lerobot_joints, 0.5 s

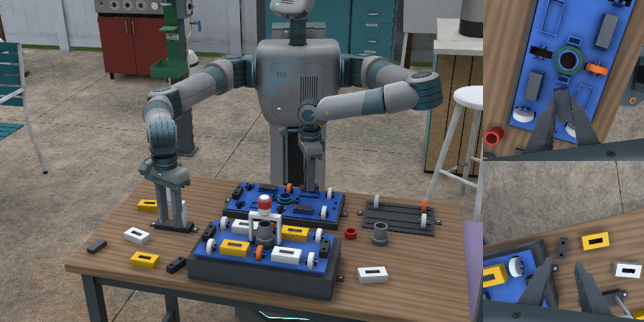R joints 92 27 -80 45 -97 98 -130, 799 -337 163, 0 0 -100, -54 -84 1, 40. L joints 100 22 -104 125 92 -77 26, 449 44 91, 0 0 -100, -97 -25 0, 25. Torso joints 650. Base. Camera 2129 25 994, -89 -11 -44, -10 99 -4
{"right_j1.pos": 91.6, "right_j2.pos": 27.0, "right_j3.pos": -80.5, "right_j4.pos": 44.9, "right_j5.pos": -96.6, "right_j6.pos": 98.2, "right_j7.pos": -130.0, "right_grip.pos": 31, "left_j1.pos": 99.9, "left_j2.pos": 22.4, "left_j3.pos": -103.6, "left_j4.pos": 124.9, "left_j5.pos": 91.6, "left_j6.pos": -76.8, "left_j7.pos": 25.6, "left_grip.pos": 20, "t1.pos": 649.8, "forward.pos": 0.0, "left.pos": 0.0, "turn_left.pos": 0.0}

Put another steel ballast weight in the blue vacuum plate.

{"right_j1.pos": 91.6, "right_j2.pos": 27.0, "right_j3.pos": -80.5, "right_j4.pos": 44.9, "right_j5.pos": -96.6, "right_j6.pos": 98.2, "right_j7.pos": -130.0, "right_grip.pos": 31, "left_j1.pos": 97.8, "left_j2.pos": 21.6, "left_j3.pos": -104.6, "left_j4.pos": 130.9, "left_j5.pos": 87.8, "left_j6.pos": -76.2, "left_j7.pos": 10.2, "left_grip.pos": 0, "t1.pos": 649.8, "forward.pos": -0.1, "left.pos": 0.2, "turn_left.pos": 0.0}
